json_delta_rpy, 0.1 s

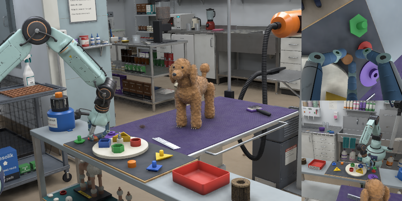R 465 59 45, -15 44 -89, 70 68 22, 23, tips 0 -21 146, 15 8 145, -17 11 146. Base. Camera 40 -1560 597, 39 89 -24, 91 -41 -5

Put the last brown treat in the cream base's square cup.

{"arm": {"position": {"x": 1.7, "y": -8.6, "z": 8.4}, "rotation": {"roll": -1.5, "pitch": -0.2, "yaw": -8.8}, "grip": 0.06}}
